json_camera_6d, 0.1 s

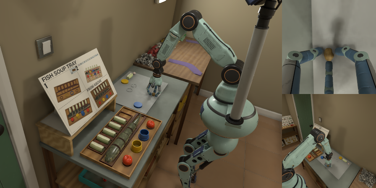R 94 -5 1558, -11 82 56, -66 -49 57, 32, tips 0 -25 146, 20 12 145, -21 12 145. Base. Camera 885, 11 -82 -56
{"arm": {"position": [0.094, -0.005, 1.558], "rotation": [-0.744, 0.309, -0.593, -0.659, -0.486, 0.574], "gripper": 0.032, "thumb": [0.000, -0.025, 0.146], "index": [0.020, 0.012, 0.145], "middle": [-0.021, 0.012, 0.145]}, "base": [0.000, 0.000, 0.000]}

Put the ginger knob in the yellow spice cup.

{"arm": {"position": [0.094, -0.005, 1.558], "rotation": [-0.744, 0.309, -0.593, -0.659, -0.486, 0.573], "gripper": 0.019, "thumb": [0.000, -0.015, 0.146], "index": [0.012, 0.007, 0.146], "middle": [-0.013, 0.007, 0.146]}, "base": [0.000, 0.000, 0.000]}
